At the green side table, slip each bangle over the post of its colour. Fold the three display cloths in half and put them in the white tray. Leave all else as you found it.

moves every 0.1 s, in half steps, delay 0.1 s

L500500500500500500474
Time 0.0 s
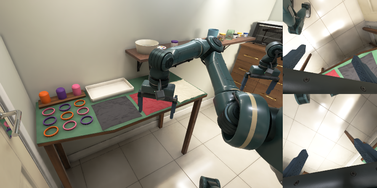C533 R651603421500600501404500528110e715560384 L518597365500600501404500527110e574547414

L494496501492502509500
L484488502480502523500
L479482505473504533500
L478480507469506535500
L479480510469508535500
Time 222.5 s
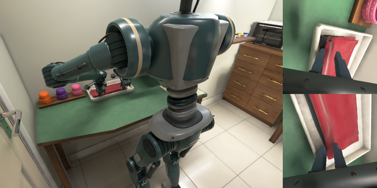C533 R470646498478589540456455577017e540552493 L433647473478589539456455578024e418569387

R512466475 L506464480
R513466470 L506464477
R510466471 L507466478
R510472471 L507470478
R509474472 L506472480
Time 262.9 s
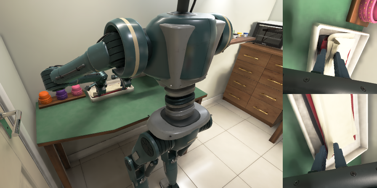C533 R469648500476586545457449575018e538554494 L432648475475586544458449575020e417573387

R499498497
hold
hold
R500500500 L500498500
R502494497497500501500 L503492495
R505486489 L506484492499500497500
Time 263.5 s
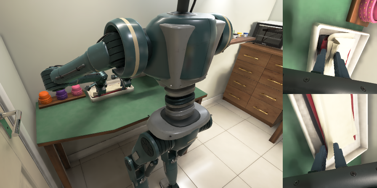C533 R469647499475586544457449575018e538554495 L433648475475586544458449575020e417573387

R508476484497500501500 L507478486
R509472480 L508474484498500499500
R510468478 L509470480
R511468473 L510466478
R509464472e499472504 L510464475
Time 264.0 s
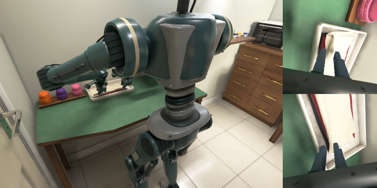C533 R472641494475587543458450576018e540549497 L434641471476587544457450575020e415569383

R509466472e496472502 L508464477
R508468474 L508466481
R507472476 L507470483
R505476482 L506474484
R504482486 L504480486
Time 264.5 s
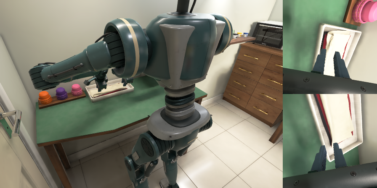C533 R474632487475587543458450576018e540543497 L437632465476587544457450576020e412566379

R503490492
hold
R500500500 L500500500
hold
R501500498500500500540 L501498498500500500540
R506496492497498498540 L506496492498498499540
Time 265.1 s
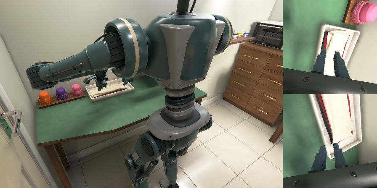C533 R474631486475587543458450576022e540542497 L437630464476587544457450576023e412565378

R514492483494498494540 L511492483494498498540
R520488475492500494540 L518490473491500496540
R526486469490500493540 L522488467490500493540e494484494
R529484464488500492540 L527484463488500492540
R531482461488500492540 L530482460487500494540
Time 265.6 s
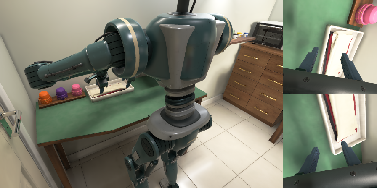C533 R479628480479590537455457578062e541539499 L441628458479590538455457578063e411563377

R534482460487500494540 L529482457487500494540
R534482460487500494535 L529484457488500492533
R530484462488500492500 L528484461488500492500
R528486466488500492500 L525486466487500494500
R522486471490500493500 L520488470489500495500
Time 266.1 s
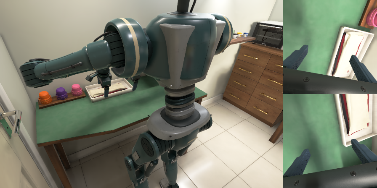C533 R487623470485595527453469582107e544537501 L449623447484595528453468582108e410561375

R517490478493500496500 L516492477493500496500
R511496488 L509496487497500498500
hold
R500500500
L499500502
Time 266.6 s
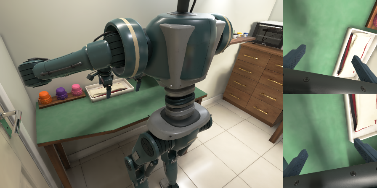C533 R490622466487596524452473583110e545537501 L451622443487596523453473584110e410560374

hold
hold
hold
hold
hold
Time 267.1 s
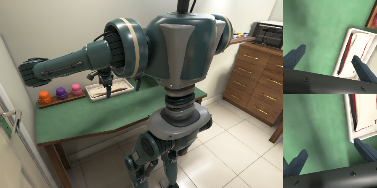C533 R490622466487596524452473583110e545537501 L451622443486596523453473584110e410560374

hold
hold
hold
hold
hold
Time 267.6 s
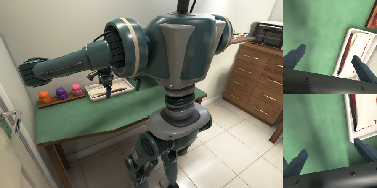C533 R490622466487596524452473583110e545537501 L451622443486596523453473584110e410560374

done
